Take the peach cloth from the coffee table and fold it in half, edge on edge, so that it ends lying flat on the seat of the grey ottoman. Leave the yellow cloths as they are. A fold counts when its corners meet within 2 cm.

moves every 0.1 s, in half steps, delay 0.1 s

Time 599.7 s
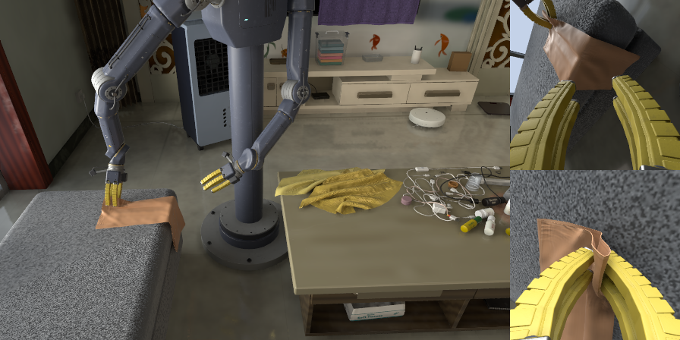C533 R345755563486587452490547588000e370622570 L449741576417555493540567562045e544652626

hold
L503498497503498500540
L514488488513492502540
L523480478525484505540
L526476475529480507540
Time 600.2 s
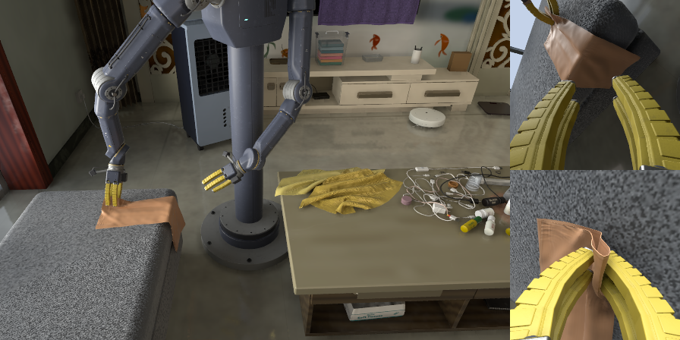C533 R345755563486587452490547588000e370622570 L451740575417555493536563568045e546652626

L526476475529482507540
L529476475531482508540
L528476474531480508535
L523478475529480507500
L518480474529482507500
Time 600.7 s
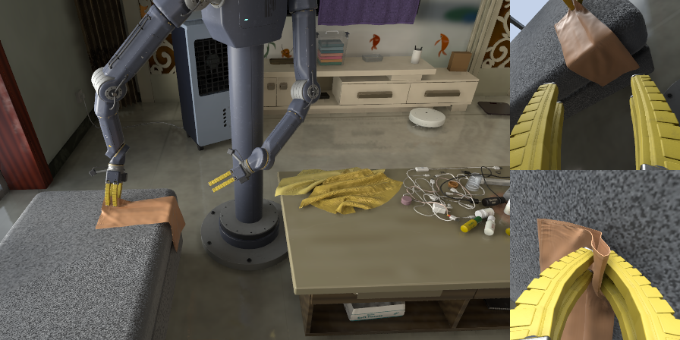C533 R345755563486587452490547588000e370622570 L458733568414551492518542589086e555651623

L512484474529482507500
L507486471529482507500
L502488472531484505500
L499490472531484505500
L499490472529482504500
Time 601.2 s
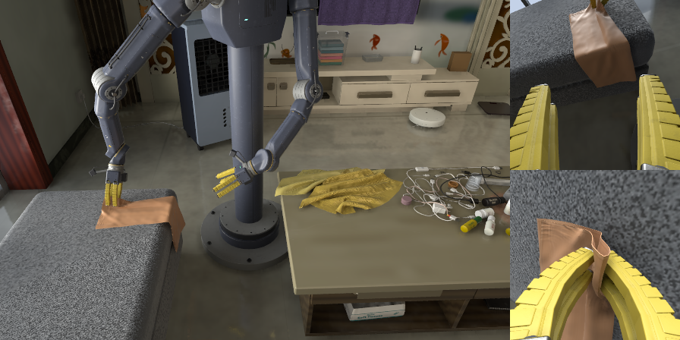C533 R345755563486587452490547588000e370622570 L461729560413548493500515599100e556649619

L502490475527484504500
L503494485515490503500
hold
hold
hold
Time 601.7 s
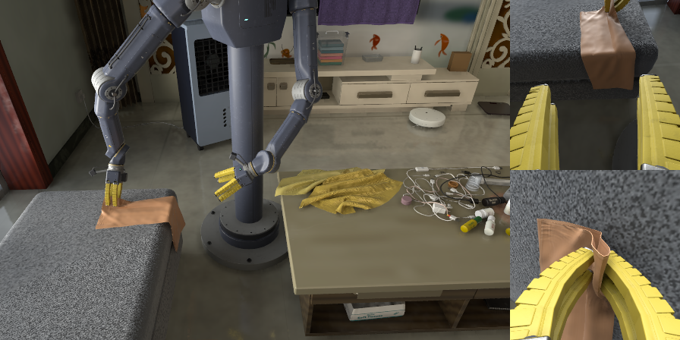C533 R345755563486587452490547588000e370622570 L461727556412547492490500600100e555648616

hold
hold
hold
hold
hold
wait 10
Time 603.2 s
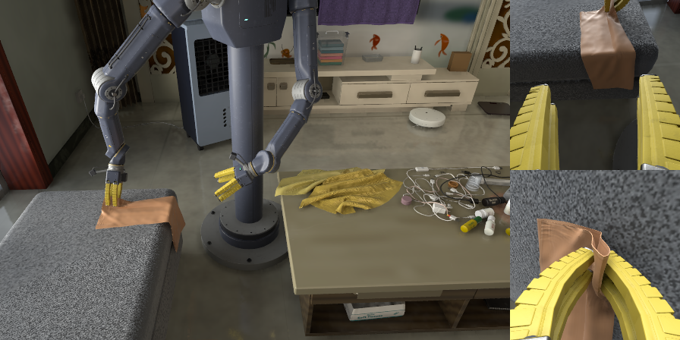C533 R345755563486587452490547588000e370622570 L461727556412547492490500600100e555648616

hold
hold
hold
hold
hold
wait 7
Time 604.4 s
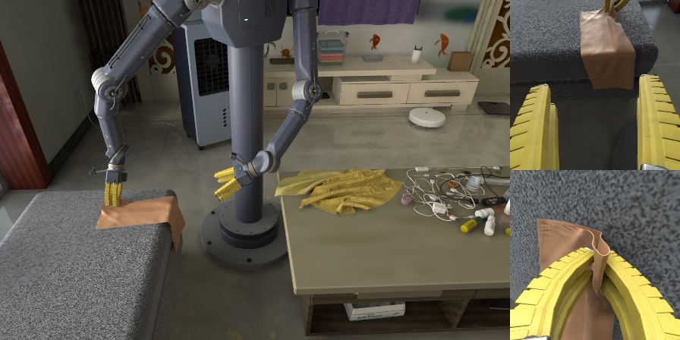C533 R345755563486587452490547588000e370622570 L461727556412547492490500600100e555648616

hold
hold
hold
hold
hold
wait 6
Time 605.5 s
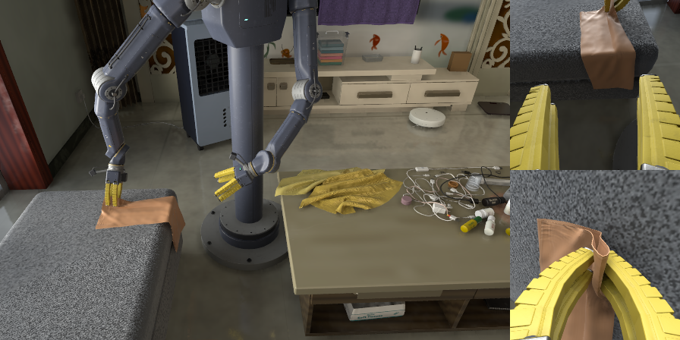C533 R345755563486587452490547588000e370622570 L461727556412547492490500600100e555648616

hold
hold
hold
hold
hold
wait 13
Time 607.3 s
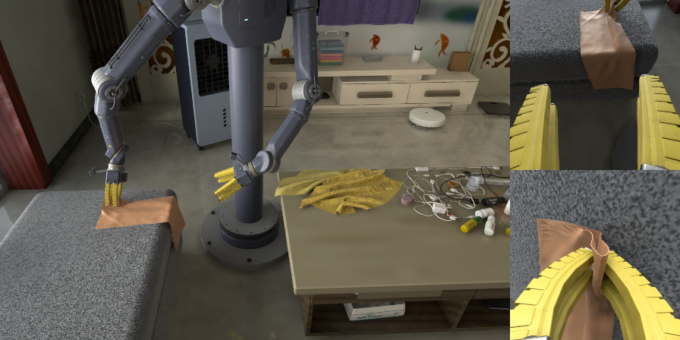C533 R345755563486587452490547588000e370622570 L461727556412547492490500600100e555648616

hold
hold
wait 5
R489500499500500503500
R476500497501500504500
R466500494504502507500
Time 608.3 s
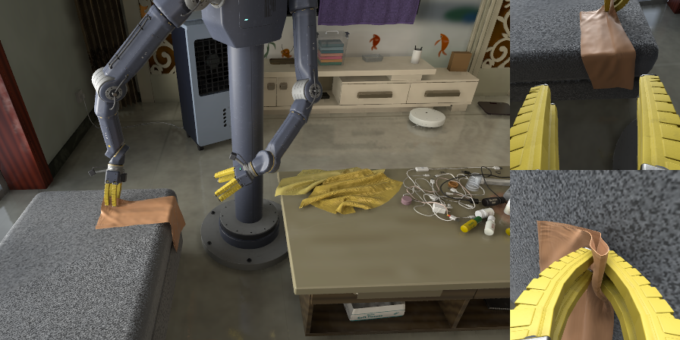C533 R343755563485587452489547588000e370622571 L461727556412547492490500600100e555648616

R462500495505504509500
R459500495506504510500
R455500496506506510500
R454500495505506512500
R453500498506506513500
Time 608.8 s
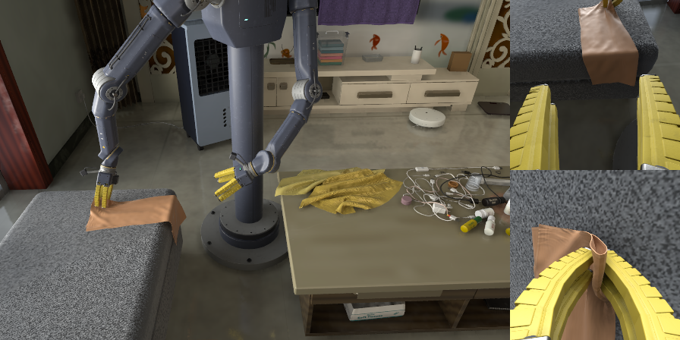C533 R332755562476587457489541590000e370622570 L461727556412547492490500600100e555648616

R453500498508506512500
R455500496508506512500
R455500496508506512500
R455500496505506512500
R453500498505504512500
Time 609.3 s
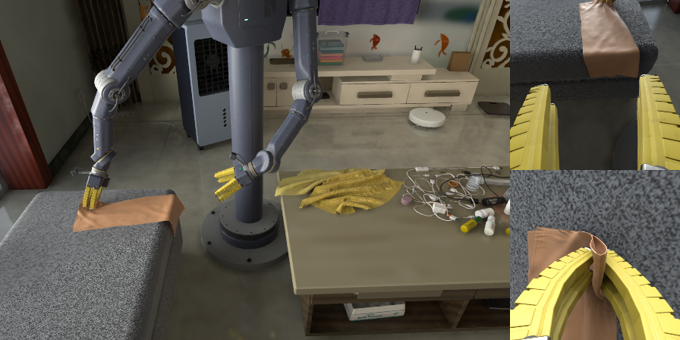C533 R319755561464586464489535593000e372624571 L461727556412547492490500600100e555648616

R458500497506504510500
R473500496504504507500
hold
hold
hold
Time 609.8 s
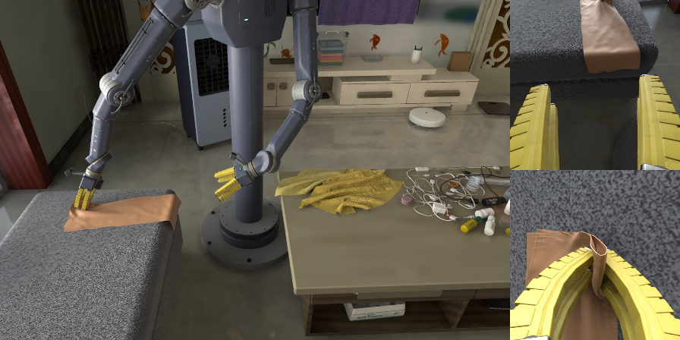C533 R312755560458585467489531594000e374627573 L461727556412547492490500600100e555648616

hold
hold
hold
hold
hold
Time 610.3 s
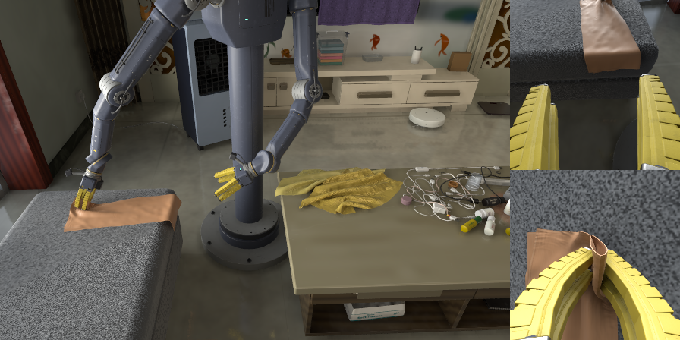C533 R312755560458585467490531594000e374627573 L461727556412547492490500600100e555648616

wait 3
R498496501500500500540
R498494501500500500540
R500496500500500500540
R502498499500500500540
R500500500500500500529
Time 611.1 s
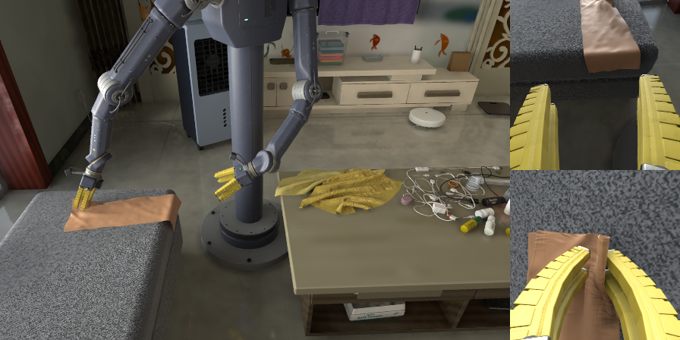C533 R312754560458585467490531594021e373626573 L461727556412547492490500600100e555648616

hold
hold
R501502507
R503486510e485480479
R508468512
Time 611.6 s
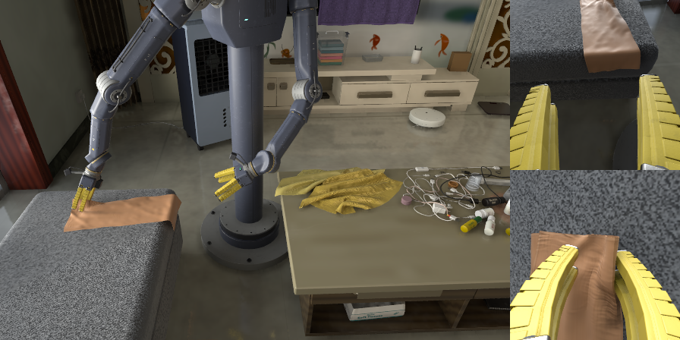C533 R312753560458585467490531594044e373625572 L461727556412547492491500600100e555648616

R507456505
R508456504503500500540 L500500500
R509460495508500501540
R510464487515500503540
R512470477524502503540
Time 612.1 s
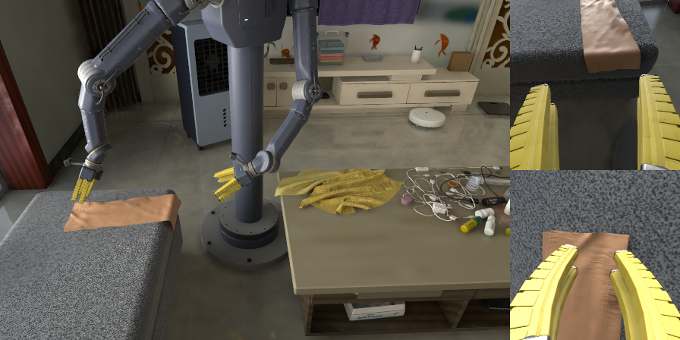C533 R315742561457585471490527596045e364612561 L461727556412547492490500600100e555648616

R511474470531502505540
R513474466532502504540
R513474468531502503529
R507484481520502502500
R502496493508502501500
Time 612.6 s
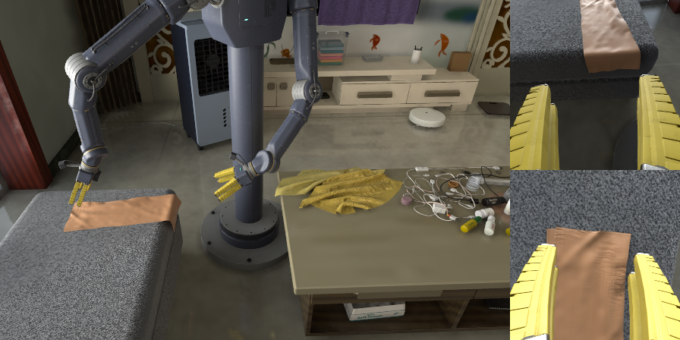C533 R318735553453588494490502600095e365601542 L461727556412547492490500600100e555648616

hold
hold
hold
hold
R493530477498492504460
R487560456498484507460
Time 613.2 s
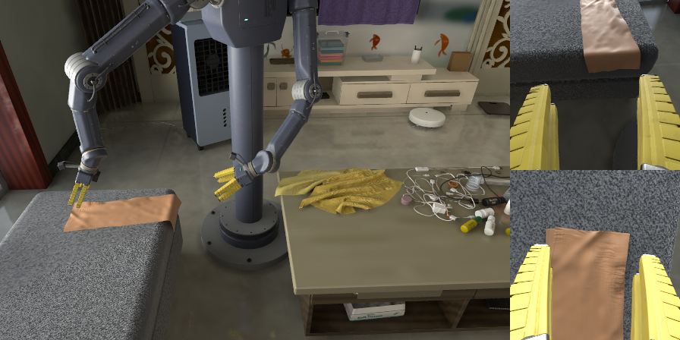C533 R318735553453588496491499600100e366600540 L461727556412547492490500600100e555648616

R487570454499482508460
R485562458498484510460
R490554469498490507460
R494544481500494503460
R497534490498496501466
